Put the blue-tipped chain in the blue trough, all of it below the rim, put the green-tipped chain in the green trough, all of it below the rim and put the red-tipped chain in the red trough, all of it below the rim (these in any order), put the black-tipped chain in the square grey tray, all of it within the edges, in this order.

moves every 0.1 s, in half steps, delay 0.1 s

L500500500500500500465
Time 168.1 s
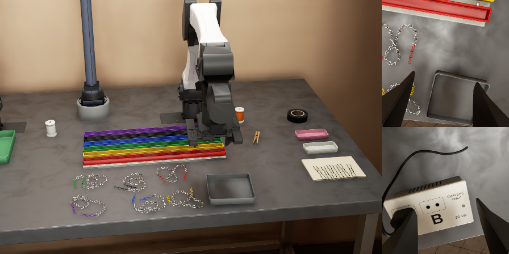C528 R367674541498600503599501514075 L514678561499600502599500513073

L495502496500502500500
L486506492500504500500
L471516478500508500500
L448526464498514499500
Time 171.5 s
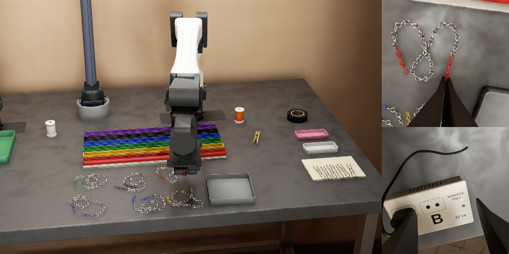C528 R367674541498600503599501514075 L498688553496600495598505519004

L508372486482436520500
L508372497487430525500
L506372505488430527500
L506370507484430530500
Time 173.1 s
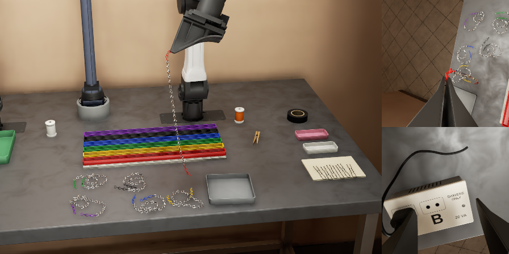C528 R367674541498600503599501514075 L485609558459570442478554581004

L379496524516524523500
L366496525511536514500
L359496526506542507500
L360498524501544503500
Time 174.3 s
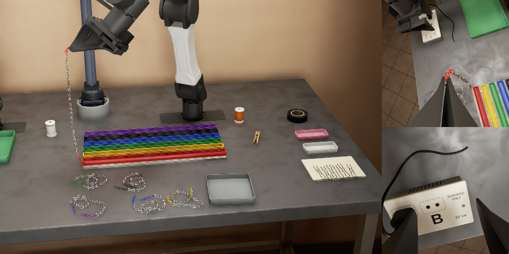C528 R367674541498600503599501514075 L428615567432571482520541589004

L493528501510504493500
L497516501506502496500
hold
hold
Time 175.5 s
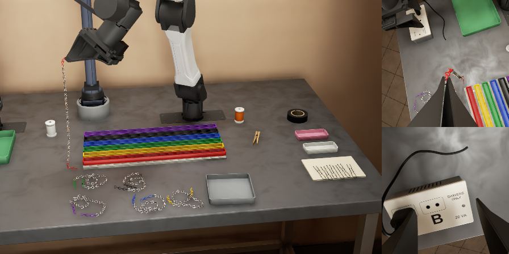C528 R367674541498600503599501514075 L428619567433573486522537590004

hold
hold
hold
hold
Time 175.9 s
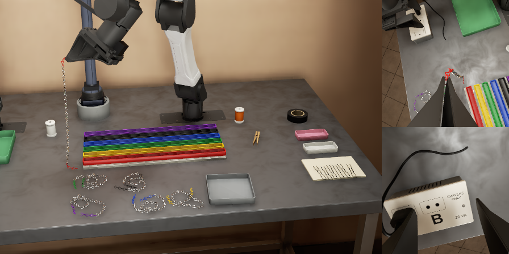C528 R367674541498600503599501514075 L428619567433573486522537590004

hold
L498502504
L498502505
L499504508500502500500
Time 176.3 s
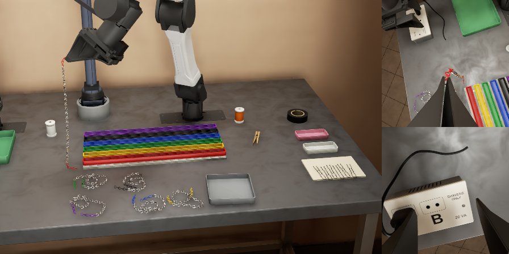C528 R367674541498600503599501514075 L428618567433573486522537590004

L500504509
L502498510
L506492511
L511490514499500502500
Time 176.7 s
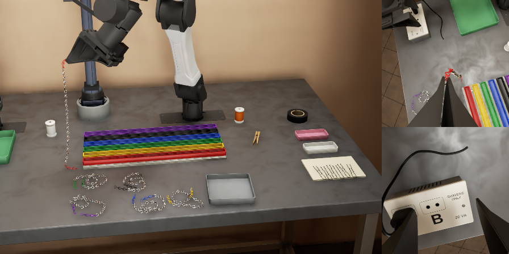C528 R367674541498600503599501514075 L428619568434574487522536590004

L515492516500498500500
L523490513497496501500
L529486509497494501500
L532476508495492502500
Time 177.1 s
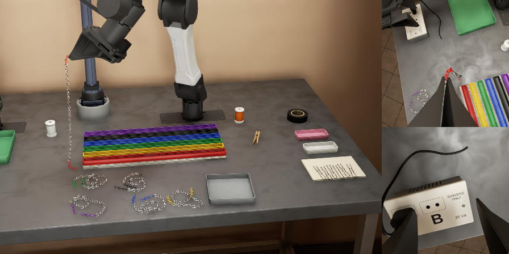C528 R367674541498600503599501514075 L431618570434574485521537591004

L530468507491492505500
L531466510491492505500
L534470507492492503500
L541492507500490500500
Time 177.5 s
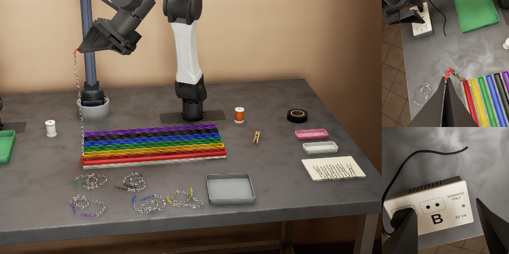C528 R367674541498600503599501514075 L437613572433571479515541590004

L549520509506486496500
L563548511509482491500
L578564511507480485500
L594580512505480480500
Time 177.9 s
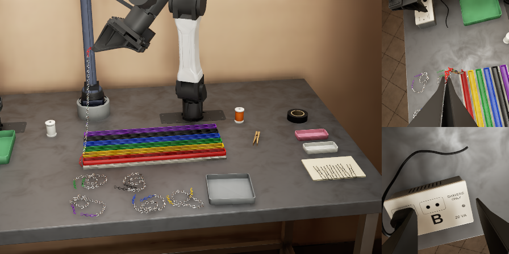C528 R367674541498600503599501514075 L447618573439575475508537592004

L602594511502480477500
L604604512503480475500
L605608515505478474500
L603608514507478475500
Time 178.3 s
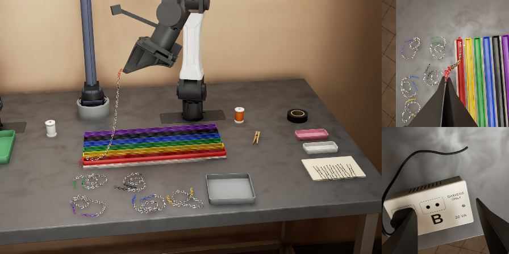C528 R367674541498600503599501514075 L466636576455584471501534594004

L602608513507478475500
L600610512509480475500
L600612512513480477500
L596614511514482478500
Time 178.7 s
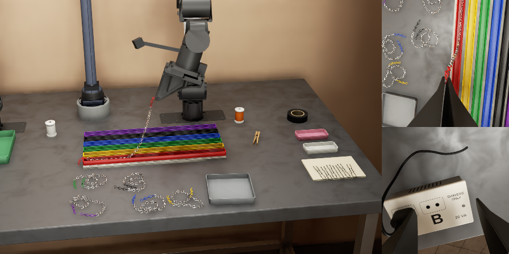C528 R367674541498600503599501514075 L488660578475593472492527596004

L592612511515486481500
L578606511516490483500
L567600513516492485500
L551584512514496489500
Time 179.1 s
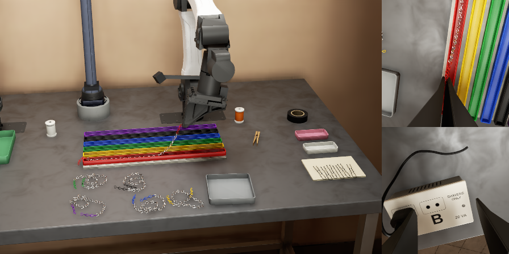C528 R367674541498600503599501514075 L502677580488597478488520597004

L545568512512498492500
L540548509511496494500
L538534508509494495500
L538524508509492495500
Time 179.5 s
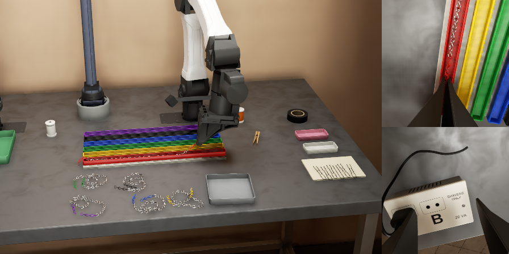C528 R367674541498600503599501514075 L511689581494599485486514598004

L538520508509492495500
L536516508508492497500
L534512502506494496500
L530508501505494498500
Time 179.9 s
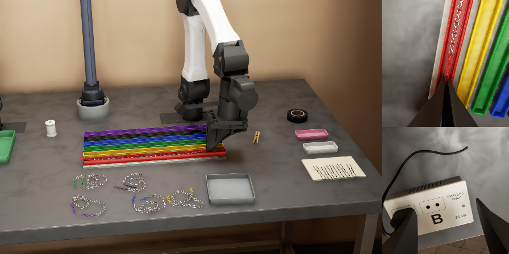C528 R367674541498600503599501514075 L518693583497599490482509598004

L526506501503496497500
L517504501
hold
hold
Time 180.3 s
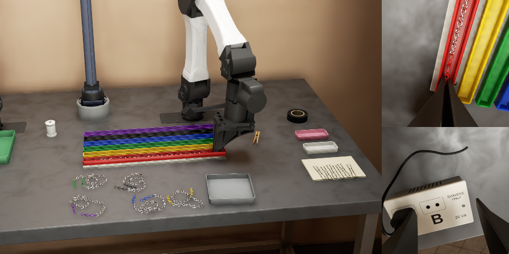C528 R367674541498600503599501514075 L522694583498600492479508598004

hold
L513500499500496500500
L522502501500492500510
L518500499501492498508
hold
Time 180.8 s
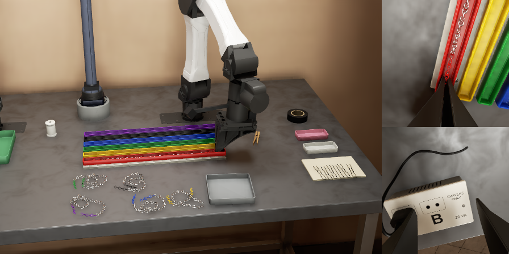C528 R367674541498600503599501514075 L523694584498600492477507597008

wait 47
L508498497
L508492497
L504482495499500497500
L493462490499506497500
L477442483499516497514
L442430467497534497500
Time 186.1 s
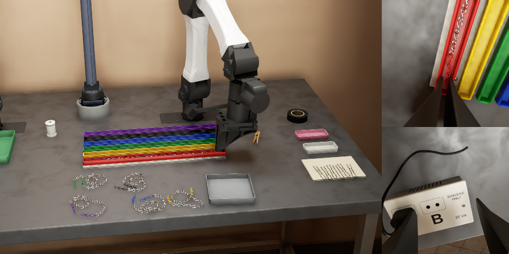C528 R367674541498600503599501514075 L522693584501600495481505598009

L402424449493554501500
L374442439490568502500
L363476458497572501500
L367496464503570499500
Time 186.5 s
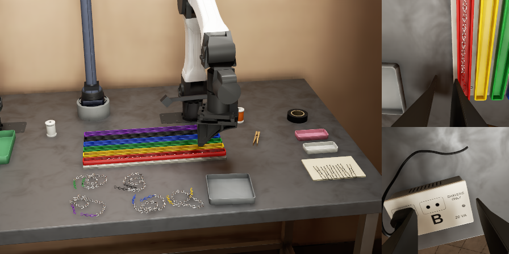C528 R367674541498600503599501514075 L503683572501599488520511597022

L371502464503568497500
L377500462501566494500
L375498461499564493500
L375498461497560492500
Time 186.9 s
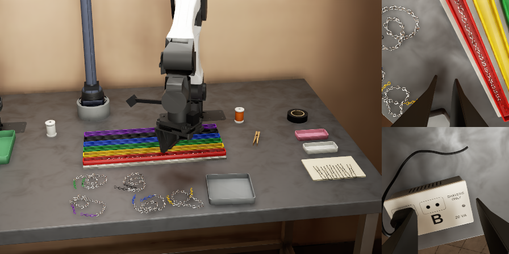C528 R367674541498600503599501514075 L479683563499599486559512580022

L373500460497556492500
L370504457497552492500
L370510457497548492500
L375518457495544491500
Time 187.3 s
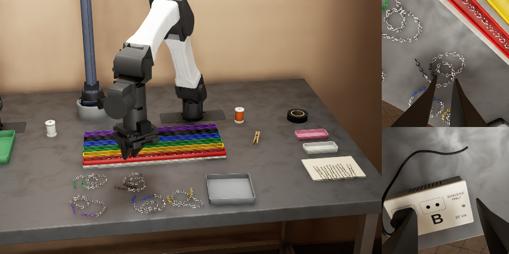C528 R367674541498600503599501514075 L454683554498598483583511555022

L385526459495540491500
L403536467496532494500
L425542477497524497500
L452536489500516496500
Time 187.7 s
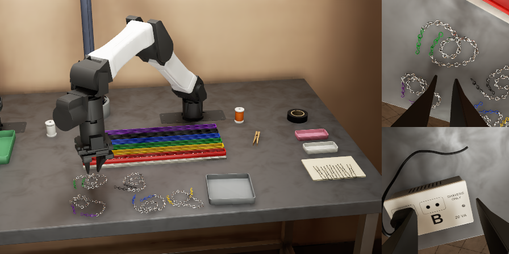C528 R367674541498600503599501514075 L435689546497598478593511536022

L476526496
L491516500501504498500
L499510502501502498500
hold
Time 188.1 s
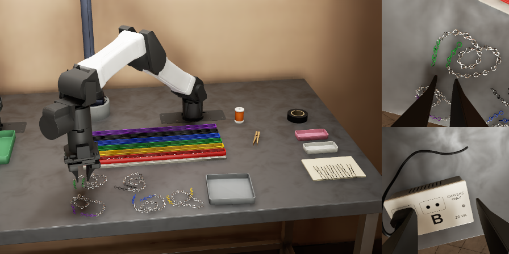C528 R367674541498600503599501514075 L431691545497598478594511533022

hold
L495506502499500497497
L487510501496500498500
L477514498494500499500
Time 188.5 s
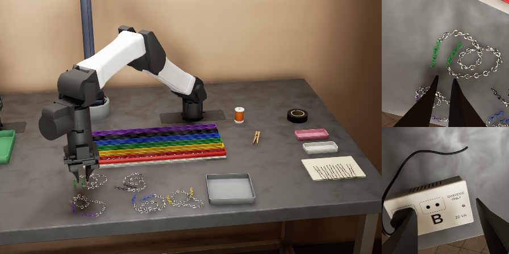C528 R367674541498600503599501514075 L430692545497597476594511533019

L473518497494500499500
L478520499496498498500
L487520499
L495520498
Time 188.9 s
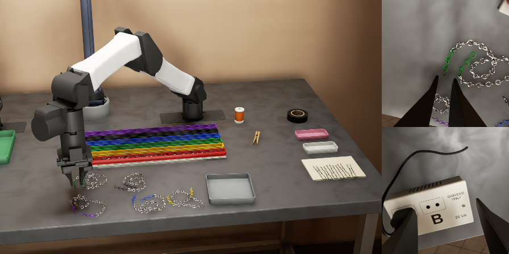C528 R367674541498600503599501514075 L426695545498597474594511533019

L498522499498500499500
L500524500
L501524503
L501528503
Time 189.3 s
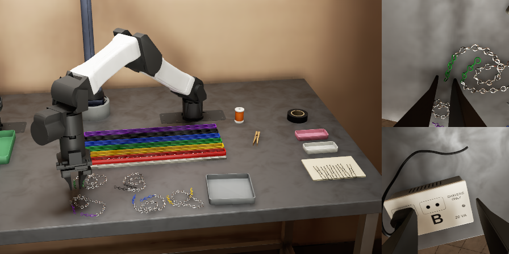C528 R367674541498600503599501514075 L426696545497596473594512533019

L501530503501500498481
L501532503
hold
hold
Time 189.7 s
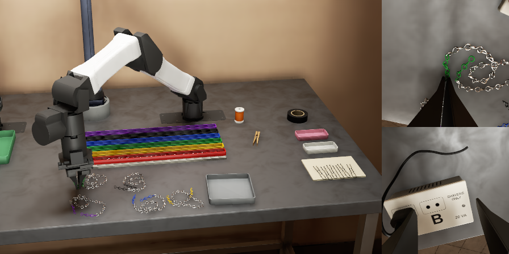C528 R367674541498600503599501514075 L427697545499596474594510533003

L489530500
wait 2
L490524498
L490514498
L490490498499496506500
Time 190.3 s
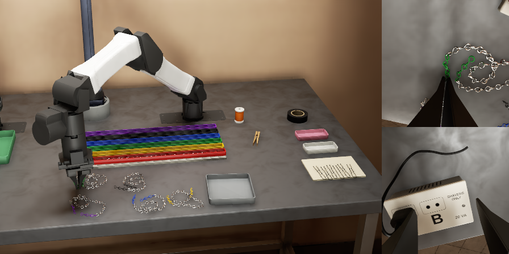C528 R367674541498600503599501514075 L428696545499596473594511533003

L491464496500492511500
L494428495498486519500
L499392487496478529500
L506366483495470540500
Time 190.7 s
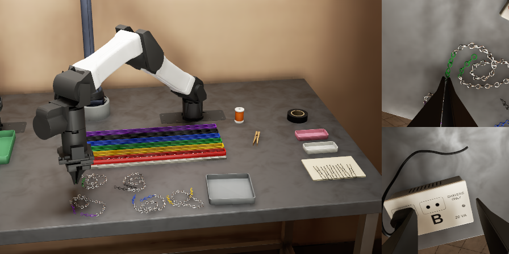C528 R367674541498600503599501514075 L427687545492596474589518541003

L510356483495464544500
L509362489499464546500
L504370495502468545500
L501376503504472546500
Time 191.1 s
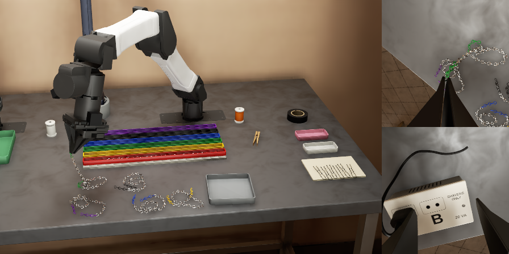C528 R367674541498600503599501514075 L429662542471590469569542559003

L499376506502474545500
L500372509501476547500
L502368510501478547500
L503368508498482548500
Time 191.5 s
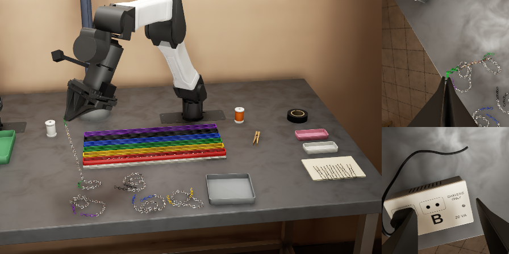C528 R367674541498600503599501514075 L429639543452580464544558569003

L502370505496484547500
L497370512496490547500
L495374526497494545500
L493388541501498538500
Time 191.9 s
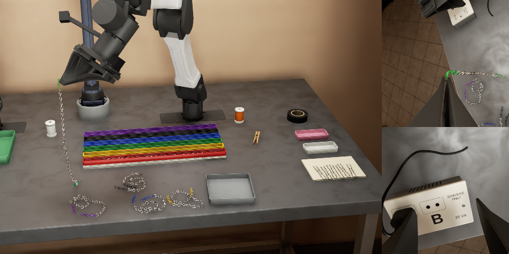C528 R367674541498600503599501514075 L428614546432560459517568571003

L492404556504502530500
L494434566507506519500
L491460579511510509500
L486482588515512500500
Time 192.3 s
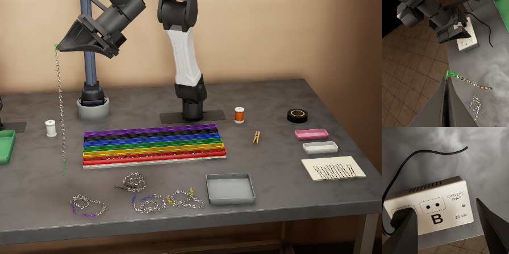C528 R367674541498600503599501514075 L427603559424555465513566574003

L485496592518514495500
L489504592517514492500
L491508588517514492500
L495518579520514489500
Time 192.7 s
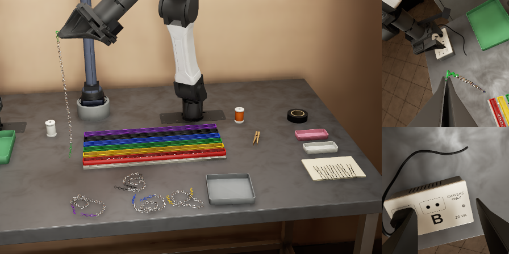C528 R367674541498600503599501514075 L424604575425562478523556580003

L494530566522512486500
L499544550523508484500
L499548537519506487500
L500544520514502489500
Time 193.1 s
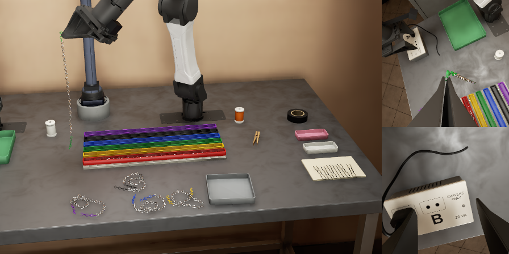C528 R367674541498600503599501514075 L424612583430571492532541585003

L500532509508502493500
L500516504503500497500
hold
hold
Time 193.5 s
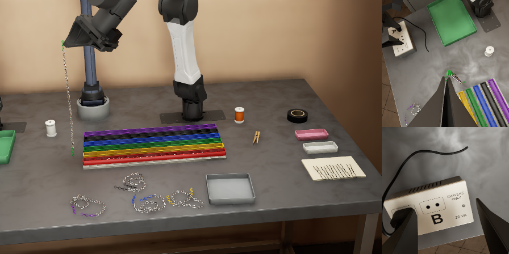C528 R367674541498600503599501514075 L424615584432573494533538586003

hold
hold
hold
hold
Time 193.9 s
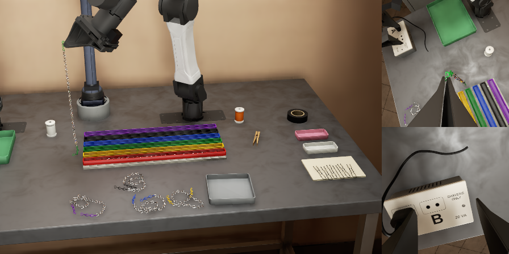C528 R367674541498600503599501514075 L424615584432573494533538586003

hold
hold
hold
hold
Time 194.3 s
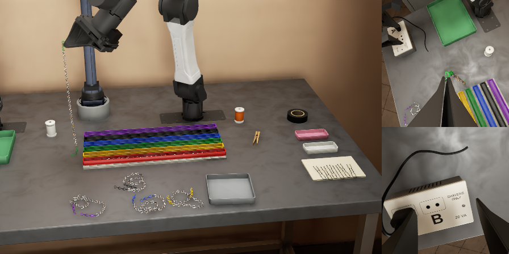C528 R367674541498600503599501514075 L424615584432573494533538586003

hold
hold
hold
hold
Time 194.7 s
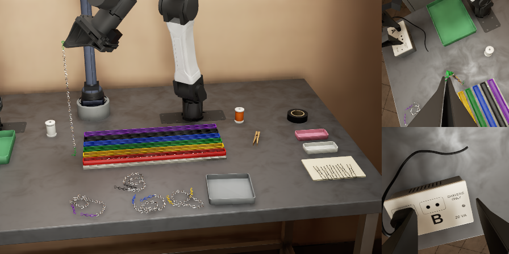C528 R367674541498600503599501514075 L424615584432573494533538586003

hold
hold
hold
hold
